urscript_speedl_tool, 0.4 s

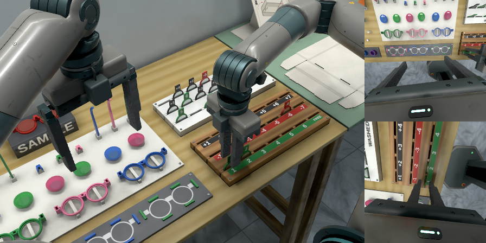R 81 734 618, 0 100 0, 57 0 -82, 26. L -165 508 472, 0 100 0, 75 0 66, 128. Base. Camera 771, -3 70 71, 100 5 0

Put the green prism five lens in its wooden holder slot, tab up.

speedl(in_tool([0.002, -0.022, -0.071, 0.00, 0.00, 0.00]), a=5) # right
rq_move(203) # right
speedl(in_tool([0.000, 0.000, 0.000, 0.00, 0.00, 0.00]), a=5) # left
rq_move(0) # left
set_base([0.000, 0.000, 0.000])
